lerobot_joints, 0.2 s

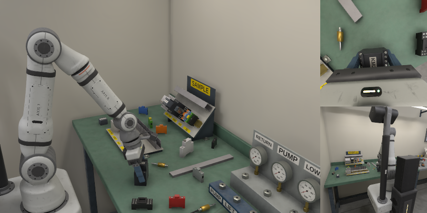R joints 7 5 142 -17 20 39, 416 -67 914, 23 -13 -97, -52 -86 -1, 72. Torso joints 452. Base. Camera 24 -1026 1595, 41 84 -37, 90 -44 -1
{"j1.pos": 7.2, "j2.pos": 4.9, "j3.pos": 141.5, "j4.pos": -16.8, "j5.pos": 20.4, "j6.pos": 39.2, "grip.pos": 65, "t1.pos": 451.9, "forward.pos": 0.0, "left.pos": 0.0, "turn_left.pos": 0.0}

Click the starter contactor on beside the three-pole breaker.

{"j1.pos": 6.5, "j2.pos": 3.5, "j3.pos": 141.0, "j4.pos": -16.9, "j5.pos": 22.3, "j6.pos": 39.2, "grip.pos": 54, "t1.pos": 452.0, "forward.pos": -0.1, "left.pos": 0.0, "turn_left.pos": 0.0}
